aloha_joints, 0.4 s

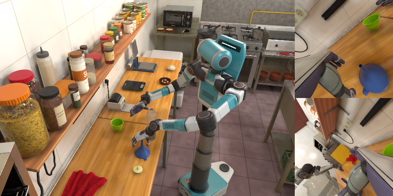R joints -12 37 7 93 140 -48 -14, 439 -276 208, 17 98 5, 98 -17 9, 93, tips 15 -37 105, 21 131 99, 4 132 103, -12 132 100, -32 124 77. L joints 85 17 -111 78 -113 34 -144, 592 -56 142, 0 0 -100, -76 65 0, 76, tips 15 -3 122, 21 -93 122, 4 -93 123, -13 -93 120, -28 -93 103. Torso joints 601. Camera 1203 978 1347, -45 -69 -57, -84 54 0
[1.486, 0.290, -1.937, 1.353, -1.974, 0.593, -2.505, 0.81, 0.015, -0.003, 0.122, 0.021, -0.093, 0.122, 0.004, -0.093, 0.123, -0.013, -0.093, 0.120, -0.028, -0.093, 0.103, -0.207, 0.649, 0.127, 1.625, 2.445, -0.845, -0.250, 1.00, 0.015, -0.037, 0.105, 0.021, 0.131, 0.099, 0.004, 0.132, 0.103, -0.012, 0.132, 0.100, -0.032, 0.124, 0.077, 0.601]

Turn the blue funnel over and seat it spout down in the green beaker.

[1.523, 0.254, -1.925, 1.414, -1.888, 0.602, -2.628, 0.81, 0.015, -0.003, 0.122, 0.021, -0.093, 0.123, 0.004, -0.093, 0.123, -0.013, -0.093, 0.120, -0.028, -0.093, 0.102, -0.207, 0.603, 0.163, 1.620, 2.449, -0.817, -0.287, 1.00, 0.015, -0.037, 0.105, 0.021, 0.130, 0.099, 0.004, 0.132, 0.103, -0.012, 0.133, 0.099, -0.032, 0.124, 0.077, 0.601]
